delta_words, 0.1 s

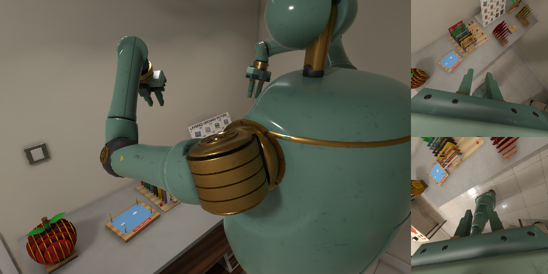R 217 337 1129, -21 96 -18, 86 27 42, 34. L -174 254 804, 12 84 52, 99 -6 -13, 28. Base. Camera 952, -1 44 90, 100 2 0

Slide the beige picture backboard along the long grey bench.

R left 12 up 7 away 13 tipaway 7 ccw 9 tipright 6 L right 0
